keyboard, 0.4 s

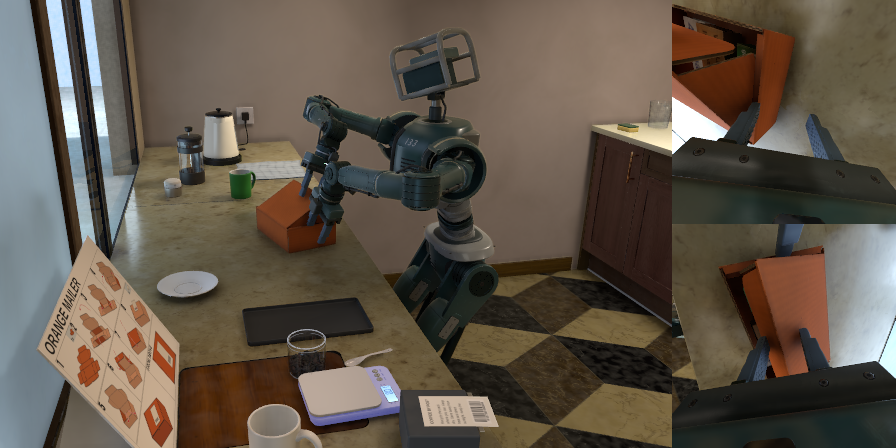R -79 559 1784, -37 91 -21, -79 -42 -45, 42. L -54 621 1643, -30 90 31, 44 42 -79, 63. Base. Camera 692, 0 34 94, 100 0 0

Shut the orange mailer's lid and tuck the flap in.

R> d8 f20 w4 k1 j1 z17 L> x1
